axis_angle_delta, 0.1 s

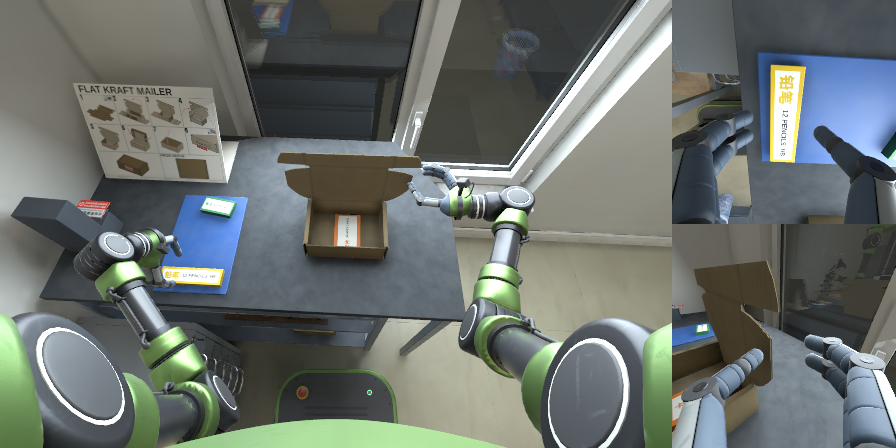R 632 -226 1016, 72 69 -11, 70 -70 13, 46, tips 0 -32 146, 12 31 147, -12 31 147. L 422 433 909, 0 -3 -100, 100 -9 0, 66, tips 0 42 145, 12 -42 147, -12 -42 147. Base. Head 0 60. Camera 100 0 1699, 50 0 -87, 0 -100 0

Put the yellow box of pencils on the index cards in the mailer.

right position: 0.0 0.0 0.0; gripper: 4.6; thumb: 0.0 0.0 0.0; index: 0.0 0.0 0.0; middle: 0.0 0.0 0.0
left position: 0.0 0.7 -0.7; rotation: 0.56 -0.05 0.82 2.7; gripper: 6.7; thumb: 0.0 0.1 0.0; index: 0.0 0.0 0.0; middle: 0.0 0.0 0.0
base: 0.0 0.0 0.0
head: -0.2 0.0
